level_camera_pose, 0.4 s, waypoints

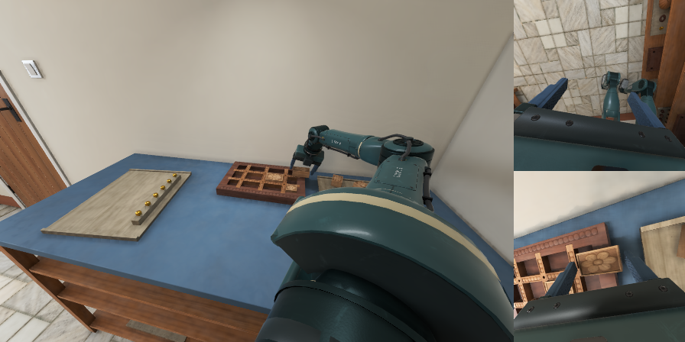R 205 399 710, -10 92 39, 96 19 -20, 86. L -379 319 -179, -1 100 0, 54 1 84, 110. Base. Head -57 30. Camera 468, 0 50 87, 100 0 0
R551600428490592539596519480086 L405580205499600500554501584110 B500500500 E500500

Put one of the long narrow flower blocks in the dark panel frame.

R551596428507594533598500479086 E501500
